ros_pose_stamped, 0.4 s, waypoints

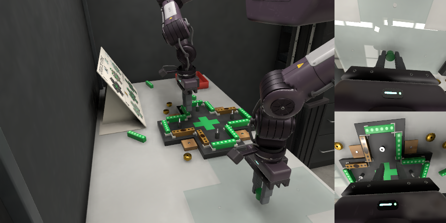R 373 -111 100, -1 0 -100, -18 -98 0, 34. L 385 311 38, 0 0 -100, -19 -98 -1, 25. Base. Camera 747 624 511, -32 -82 -46, -92 39 -6
right_pose: {position: {x: 0.3726, y: -0.1113, z: 0.0998}, orientation: {x: 0.996, y: -0.093, z: -0.003, w: 0.001}}
right_gripper: {position: 0.0338}
left_pose: {position: {x: 0.3847, y: 0.3109, z: 0.0382}, orientation: {x: -0.995, y: 0.095, z: -0.002, w: 0.002}}
left_gripper: {position: 0.0251}
base: {forward: 0.0000, left: 0.0000, turn_left: 0.000}

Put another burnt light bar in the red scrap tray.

right_pose: {position: {x: 0.4234, y: -0.0449, z: 0.0778}, orientation: {x: 0.996, y: -0.093, z: -0.001, w: 0.000}}
left_pose: {position: {x: 0.3845, y: 0.3112, z: 0.0396}, orientation: {x: -0.995, y: 0.095, z: -0.002, w: 0.003}}
left_gripper: {position: 0.0005}
base: {forward: 0.0001, left: 0.0002, turn_left: 0.001}
